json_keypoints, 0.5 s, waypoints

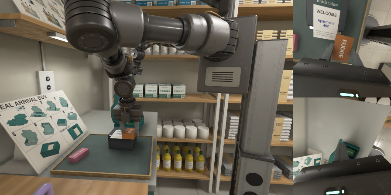R 638 -187 299, 32 -8 -94, -67 -72 -17, 0. L 383 279 128, 3 -21 -98, -97 -25 2, 49. Base. Camera 67 820 396, 40 -90 -18, -91 -41 1
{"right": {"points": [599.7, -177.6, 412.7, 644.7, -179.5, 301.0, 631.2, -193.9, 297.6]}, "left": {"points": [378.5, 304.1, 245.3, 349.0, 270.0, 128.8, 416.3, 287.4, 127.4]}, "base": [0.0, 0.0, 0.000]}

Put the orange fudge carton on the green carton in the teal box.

{"right": {"points": [601.0, -178.4, 411.7, 646.0, -180.2, 300.0, 632.5, -194.6, 296.6]}, "left": {"points": [433.9, 159.7, 246.0, 426.7, 123.4, 127.6, 469.0, 169.8, 127.4]}}
